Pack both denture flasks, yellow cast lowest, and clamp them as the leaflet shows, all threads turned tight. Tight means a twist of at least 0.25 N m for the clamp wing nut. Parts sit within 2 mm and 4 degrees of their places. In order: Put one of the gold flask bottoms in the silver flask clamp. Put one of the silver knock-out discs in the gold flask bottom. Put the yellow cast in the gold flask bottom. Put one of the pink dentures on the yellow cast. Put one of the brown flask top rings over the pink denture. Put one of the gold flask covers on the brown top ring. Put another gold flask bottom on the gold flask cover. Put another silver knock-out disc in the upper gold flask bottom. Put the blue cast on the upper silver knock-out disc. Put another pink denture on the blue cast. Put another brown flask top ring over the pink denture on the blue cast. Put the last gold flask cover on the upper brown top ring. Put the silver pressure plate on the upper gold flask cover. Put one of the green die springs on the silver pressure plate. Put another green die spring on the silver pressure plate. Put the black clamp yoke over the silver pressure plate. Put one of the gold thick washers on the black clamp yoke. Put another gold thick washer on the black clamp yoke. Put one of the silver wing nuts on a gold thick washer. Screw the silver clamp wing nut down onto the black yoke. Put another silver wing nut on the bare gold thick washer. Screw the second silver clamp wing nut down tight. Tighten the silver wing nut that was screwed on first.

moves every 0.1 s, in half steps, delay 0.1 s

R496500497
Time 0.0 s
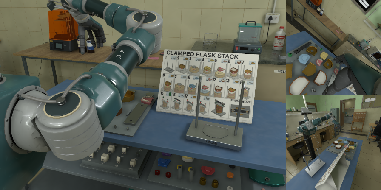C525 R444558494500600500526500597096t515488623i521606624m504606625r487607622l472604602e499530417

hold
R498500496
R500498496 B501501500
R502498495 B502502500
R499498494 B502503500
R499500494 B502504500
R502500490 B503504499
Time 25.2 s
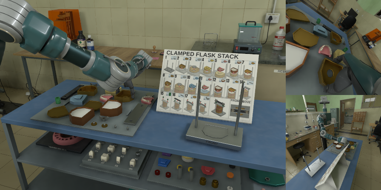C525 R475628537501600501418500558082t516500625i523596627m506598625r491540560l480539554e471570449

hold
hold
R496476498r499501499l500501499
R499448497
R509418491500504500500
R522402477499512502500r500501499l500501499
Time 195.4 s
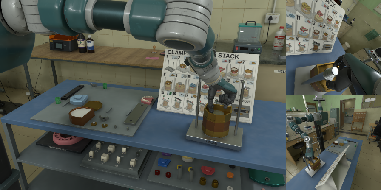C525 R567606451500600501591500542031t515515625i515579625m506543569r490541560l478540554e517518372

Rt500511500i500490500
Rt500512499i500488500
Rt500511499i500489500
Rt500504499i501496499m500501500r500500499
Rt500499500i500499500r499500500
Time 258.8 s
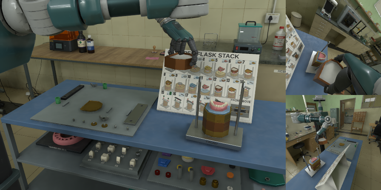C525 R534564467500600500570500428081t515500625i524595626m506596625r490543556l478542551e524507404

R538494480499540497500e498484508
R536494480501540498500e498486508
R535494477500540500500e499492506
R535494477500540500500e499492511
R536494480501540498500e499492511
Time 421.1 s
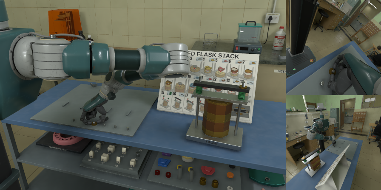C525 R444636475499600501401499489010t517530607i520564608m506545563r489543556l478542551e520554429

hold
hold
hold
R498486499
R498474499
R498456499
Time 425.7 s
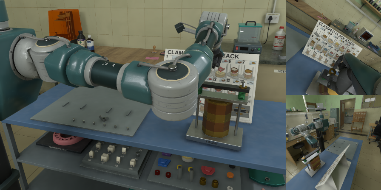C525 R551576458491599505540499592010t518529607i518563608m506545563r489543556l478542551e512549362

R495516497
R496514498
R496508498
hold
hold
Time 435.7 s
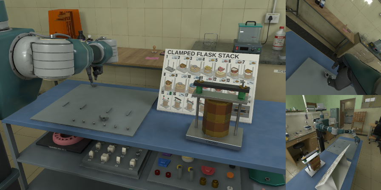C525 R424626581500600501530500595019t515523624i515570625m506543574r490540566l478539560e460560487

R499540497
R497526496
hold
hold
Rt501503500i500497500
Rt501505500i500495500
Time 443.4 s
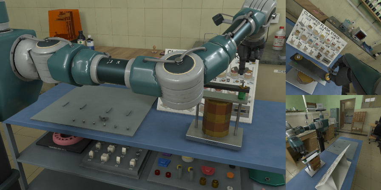C525 R582568443500600501540500592003t515537624i515566625m507545565r490542557l478541552e516547370

R502510496501500498500t501507498i501492498
Rt501504499i501496499l501500501
Rm500499502r500499501
Rr500499502l501499502
Rm500499503r500499502
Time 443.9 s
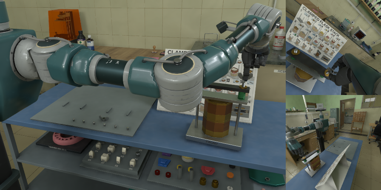C525 R584572441501600501540499592004t515537624i515566625m507545564r490543557l478541552e515547369

hold
R496496500
R495496502
hold
hold
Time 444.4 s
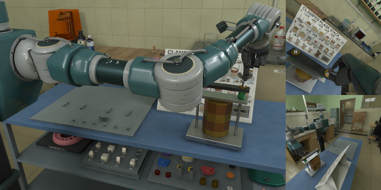C525 R584571442501600501540499592004t515536624i515566625m507544566r490542559l479541553e515547369

hold
R496506498
R498514499502500501500
R498518499
R496514498
R496508498
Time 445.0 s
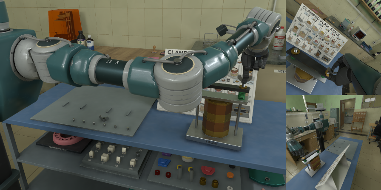C525 R584574442500600502540498592004t515536624i515566625m507544566r490542559l479541553e515547368

hold
hold
hold
R496502498
R496504500
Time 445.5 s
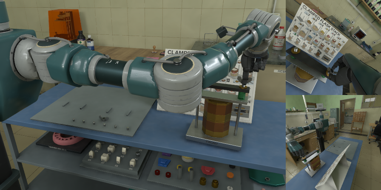C525 R584575442500600502540498592004t515537624i515566625m507544566r490542559l479541553e515547368

R496506498
R496506498
hold
Ri500494499r500500501l500500501
hold
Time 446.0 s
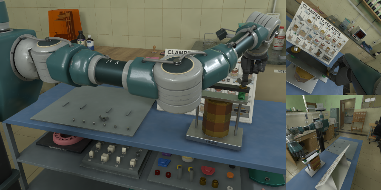C525 R584577442500600502540498592003t515537624i515567625m507544567r490542559l478540554e515547367

Rt501504499
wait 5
Rt500502499i500497499
Rt500499500i500499500
Ri500501500
Rt500498500i500502500
Rt500498500i500502500
Rt500497500i500503500
Rt500487500i500507500m500500502r500500502l500500502
Rt500484500i500509500m500500505r500500503
Ri500506500m499500506
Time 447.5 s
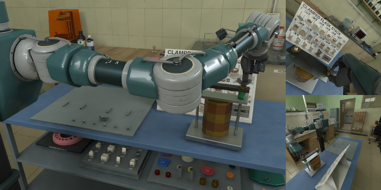C525 R584576441500600502540498592011t515532624i515572626m507544567r490542560l478540554e515547367

Ri500501500m499500505r500500502l500500502
Ri500498500r500500502
Rm500500502l500500502
Rr500500502
hold
R496498498r500499501
R496494498r500499501l501499501
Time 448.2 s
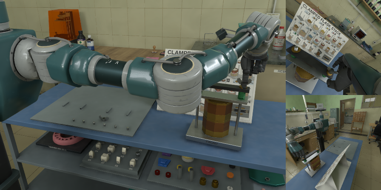C525 R584576442500600502540498592026t515518624i515576626m506543574r490542565l478540558e515547367

R496492498
R496490498r500499501
R495492497
R493494497
R493496497498502499500
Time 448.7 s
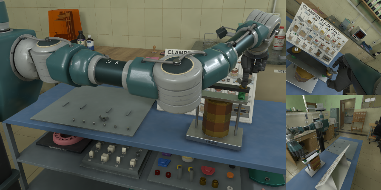C525 R583575441500600502540498592026t515518624i515576626m506544574r490540566l479539559e515547367

R495498497
R502498492
R513500482
R515500472
R508500464
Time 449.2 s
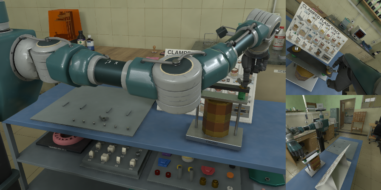C525 R584575439501600501541499591026t515518624i515576626m506544574r490540566l479539559e514547367

R490498460e489512481
R473498463e482520472
R460500477i500496499e481514469
R454500494i501494499e485508475
R456500513i501493499
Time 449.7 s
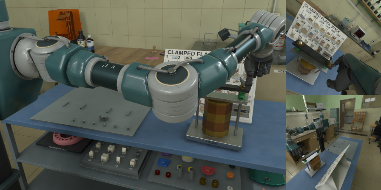C525 R582575432501600501541498591028t515518624i514580626m506544574r490540566l479539559e511550361

R466498530i502493500
R480498542
R498498547
R516500541
R530502530i500504500
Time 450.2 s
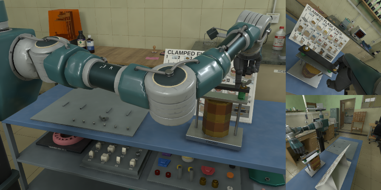C525 R576575438501600501541499591023t515518624i516569625m506544574r490540566l479539559e511550361

R539502512i500506501
R539502492i499508501
R532500475i499508501
R519500460i498507500
R501498456
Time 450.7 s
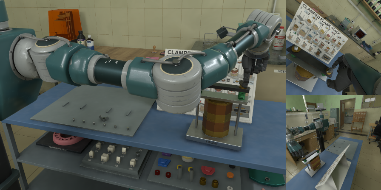C525 R585575440500600501540499592026t515519624i516576626m506544574r490540566l479539559e515548367

R482498458
R465498470i499497500
R457500484i500494500
R454498503i501492500
R459498521i502490500e494508493
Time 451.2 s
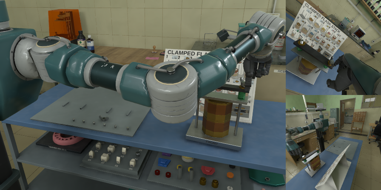C525 R581576432501600501541499591030t515518624i513583625m506544574r490540566l479539559e511549360

R470498536i502491500
R486498544i502492500
R506500545
R525502536i501501500
R535502523i500505500
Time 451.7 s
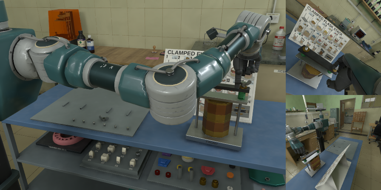C525 R577575438501600501541499591023t515518624i515568625m506544574r490540566l479539559e511549361

R539502505i500507501
R538502485i499510501
R529502467i498509501
R511500459i498506500
R492498456i498502500
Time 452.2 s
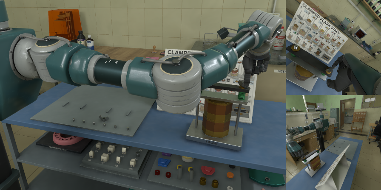C525 R585576439500600501540499592027t515519624i516576625m506544574r490540566l479539559e515548367

R473498463
R461498475i499496500
R457498493i500493500
R457498511i501491500e491510487
R464498529i502491500
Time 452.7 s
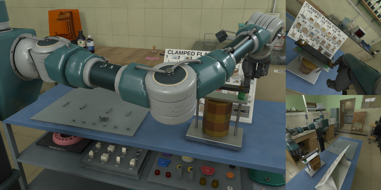C525 R580576431501600501541499591030t515518624i513582625m506544574r490540566l479539559e510549359

R476498542i502491500
R494498546i502494500
R513500544i502498500
R529502532i501502500
R540502514i500505500
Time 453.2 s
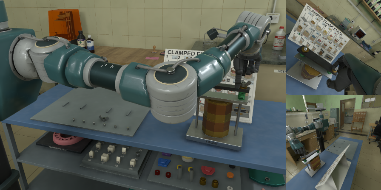C525 R577576439501600501541499591022t515518624i516568625m506543574r490540566l479539559e512549362

R540502495i499508501
R533502476i499509501
R522502464i498510501
R504500455
R484498459
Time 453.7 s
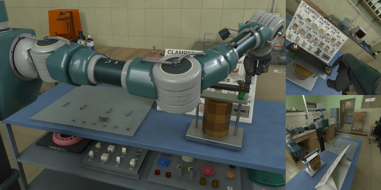C525 R586576438500600501540499592027t515519624i516578626m506544574r490540566l479539559e514548367

R467498467
R457498484i499495500
R453498502i500492500e487514481
R459498521i501491499
R470498536i502491499
